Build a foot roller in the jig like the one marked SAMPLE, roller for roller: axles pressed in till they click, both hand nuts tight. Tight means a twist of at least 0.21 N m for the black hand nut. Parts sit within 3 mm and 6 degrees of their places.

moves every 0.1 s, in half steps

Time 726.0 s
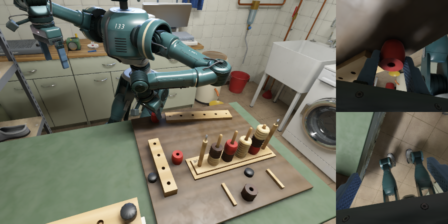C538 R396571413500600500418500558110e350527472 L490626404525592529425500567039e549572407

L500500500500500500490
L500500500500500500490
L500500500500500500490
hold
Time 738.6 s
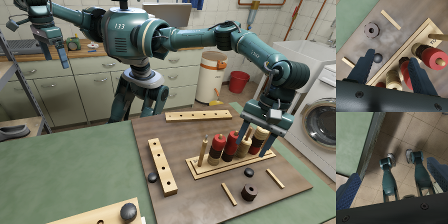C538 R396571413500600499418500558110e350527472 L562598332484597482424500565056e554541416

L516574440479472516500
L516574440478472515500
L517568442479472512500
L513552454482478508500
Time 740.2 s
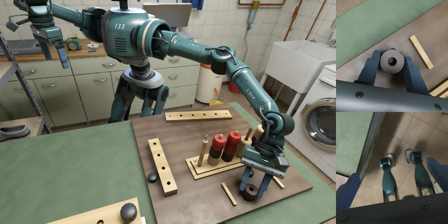C538 R396571413500600500418500558110e350527472 L566626317481590460411501545038e552560409

L500500500500500500462
hold
hold
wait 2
L500482504
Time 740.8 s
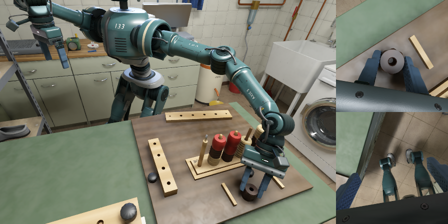C538 R396571413500600500418500558110e350527472 L566626317480590460411501545037e552560408

L502460511
L503434526
L503422542
L506414554
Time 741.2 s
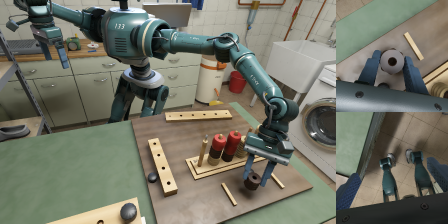C538 R396571413500600500418500558110e350527472 L566614322481589460411501545037e554547414

L505414557
L505412557
L505412557
L507410556
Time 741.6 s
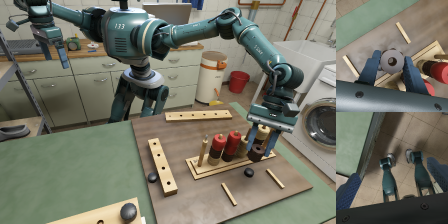C538 R396571413500600500418500558110e350527472 L567596334481589459411501545037e556531427

L506416559
L507440568
L509470576
L509496564
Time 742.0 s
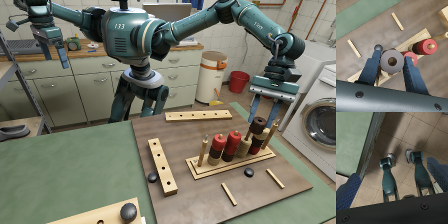C538 R396571413500600500418500558110e350527472 L569583348481589459411501545037e556521441

L507512544
L501514522
L500506507
hold
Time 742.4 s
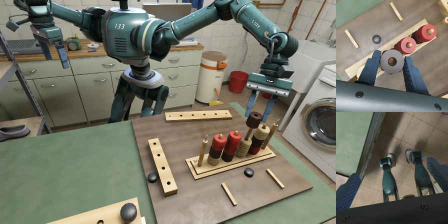C538 R396571413500600500418500558110e350527472 L570585354480589460411501545037e557520446

hold
L503510498
L505522497
L503530498
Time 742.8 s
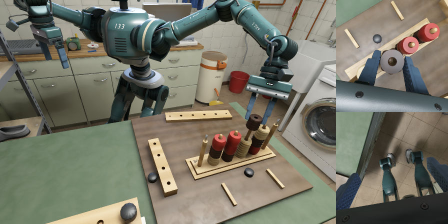C538 R396571413500600500418500558110e350527472 L570588353480589460411501545037e557521445

L502534499
L501546502
L500558500
L500554500
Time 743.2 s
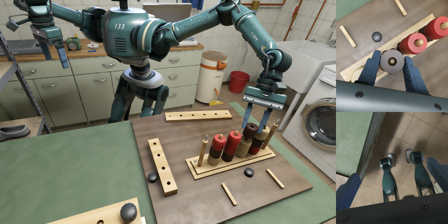C538 R396571413500600499418500558110e350527472 L570598354480589460411500545037e559525444

L500540500
L501518502
hold
hold
L502500499500500500510
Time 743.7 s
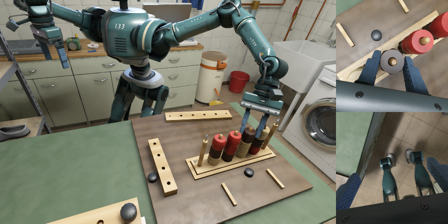C538 R396571413500600500418500558110e350527472 L570602354480589460411501545037e560526443

L502498499500500500508
L500496500
hold
L500496500
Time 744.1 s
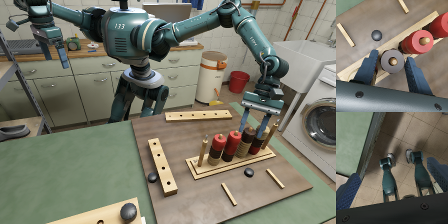C538 R396571413500600499418500558110e350527472 L570601354480589460411501545045e560526443

L500498500
hold
hold
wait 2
R500496500 L500496500
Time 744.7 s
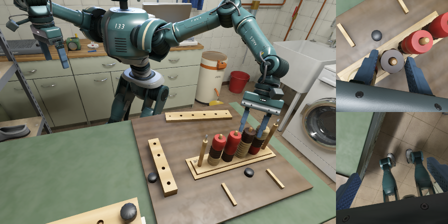C538 R396571413500600500418500558110e350527472 L570601354480589460411501545045e560526443

R500486500e500486500 L500486500e500486500
R500470500e500470500 L500470500e500470500
R500456500e500458500 L500456500e500458500
R500448500e503454501 L500448500e499454503
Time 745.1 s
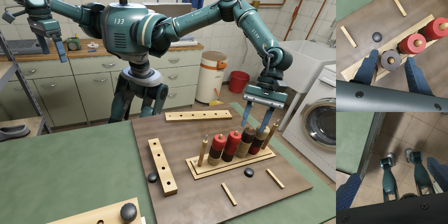C538 R396564413500600499418500558110e350522472 L570594354480589460411501545045e559521443

R500448500e503454501 L500448500e499454503
R500454500e500456500 L500454500e500456500
R500456500e500456500 L500456500e500454500
R500458500e500456500 L500458500e500456500
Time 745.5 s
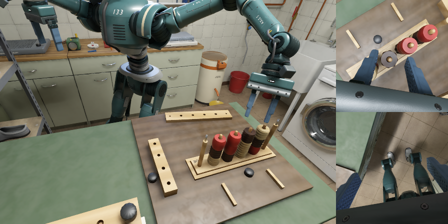C538 R396554413500600500418500558110e350513472 L570584353480589460411501545045e559511444

R500458500e500456500 L500458500e500456500
R500458500e500456500 L500456500e500456500
R500458500e500458500 L500458500e500456500
R500460500e498458501 L500462500e500458500
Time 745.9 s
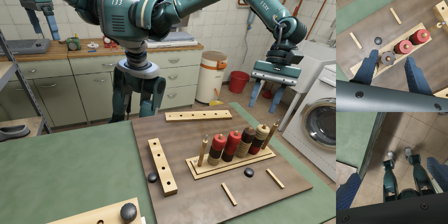C538 R396545413500600499418500558110e350503472 L570575353480589460411501545045e559502444

R500472500e497464499 L501472502e502464499
R500488500 L500486500e502480499
Le502494499
hold
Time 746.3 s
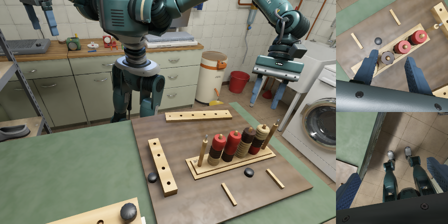C538 R396543413500600500418500558110e350499472 L570572354480589460411501545045e560498443

hold
hold
L492510514503506498531
R500498500 L485524530507514496500
L475542549510524494500
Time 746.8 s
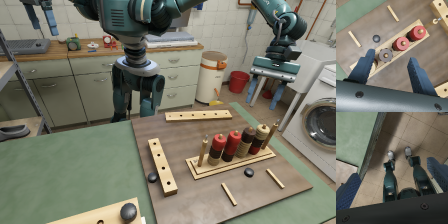C538 R396543413500600500418500558110e350499472 L569575356480591463413501549059e560497444

L469552562511530491500
L464558569513532490500
L461562573513534490500
L463560572512534489500
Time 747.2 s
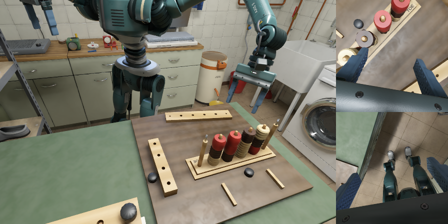C538 R396542413500600500418500558110e350499472 L562586370479595476426501568076e560496447

L464562574512536489500
L464562574512536489500
L464562574511534487500
L464560574510534485500
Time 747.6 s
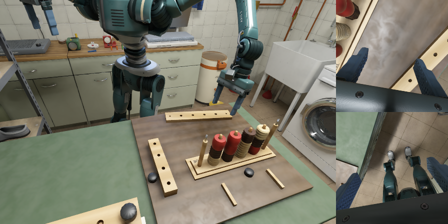C538 R396542413500600500418500558110e350499472 L554599385483598488446501584076e559495447

L465560571510534485500
L466560570508534486500
L466560570507534484500
L471554563504532484500e473490433
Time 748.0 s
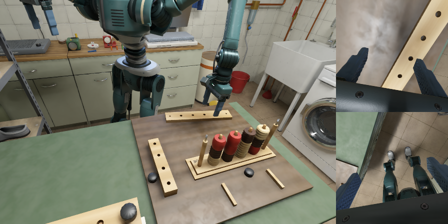C538 R396542413500600499418500558110e350498472 L547612400492600497468500595076e555492439

L475550556504530484500e466494416
L477542548503524489500e464502417
L479534540503518494500e481512446
L486520524501512495500e499514482
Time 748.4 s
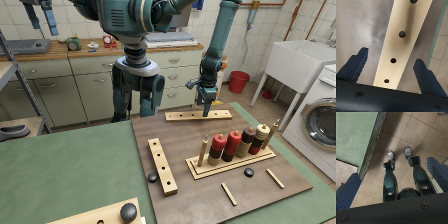C538 R396543413500600500418500558110e350499472 L542621410500600500486500599076e549492424

Le504508500
hold
hold
hold
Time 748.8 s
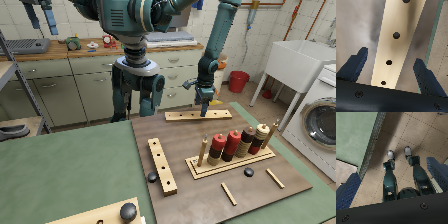C538 R396542413500600500418500558110e350499472 L542622412502600500488500599076e550493424

L500504500
L497520499
L495536499501502502500
L496544500
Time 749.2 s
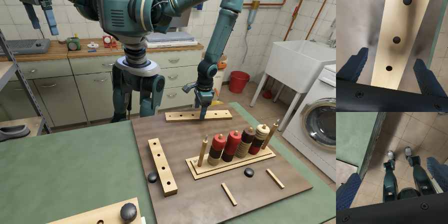C538 R396542413500600499418500558110e350499472 L541627411501600501489499599076e552497424

L498542501500500500460
L500528500500500500460
L501512502500500500460
L502502499500500500460
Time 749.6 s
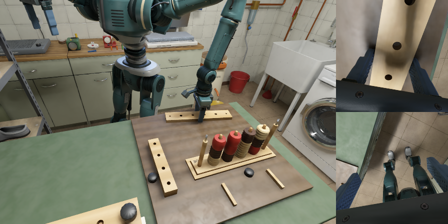C538 R396542413500600500418500558110e350499472 L541632412501600501489499599056e555504423

L500500500500500500460
L500500500500500500490
L500500500500500500490
L500500500500500500490
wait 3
L501480497
